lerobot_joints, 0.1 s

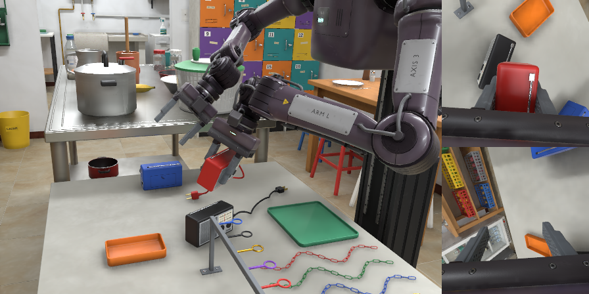R joints 45 61 -83 124 -10 -55 8, 486 -145 212, 71 13 -69, -70 5 -71, 80. L joints 15 25 -55 113 -34 -85 -37, 405 25 152, 46 1 -89, 69 -63 35, 45. Torso joints 822. Base. Camera 607 885 515, -23 -92 -32, -97 23 3
{"right_j1.pos": 45.1, "right_j2.pos": 61.3, "right_j3.pos": -83.0, "right_j4.pos": 123.5, "right_j5.pos": -9.9, "right_j6.pos": -54.8, "right_j7.pos": 8.4, "right_grip.pos": 73, "left_j1.pos": 14.6, "left_j2.pos": 25.0, "left_j3.pos": -54.8, "left_j4.pos": 113.0, "left_j5.pos": -33.6, "left_j6.pos": -84.7, "left_j7.pos": -37.4, "left_grip.pos": 41, "t1.pos": 821.9, "forward.pos": 0.0, "left.pos": 0.0, "turn_left.pos": 0.0}

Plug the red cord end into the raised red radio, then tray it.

{"right_j1.pos": 45.1, "right_j2.pos": 61.6, "right_j3.pos": -83.2, "right_j4.pos": 124.0, "right_j5.pos": -9.4, "right_j6.pos": -54.9, "right_j7.pos": 8.0, "right_grip.pos": 73, "left_j1.pos": 14.4, "left_j2.pos": 25.2, "left_j3.pos": -54.9, "left_j4.pos": 113.4, "left_j5.pos": -33.6, "left_j6.pos": -84.9, "left_j7.pos": -37.2, "left_grip.pos": 32, "t1.pos": 821.9, "forward.pos": -5.4, "left.pos": -1.4, "turn_left.pos": 0.0}
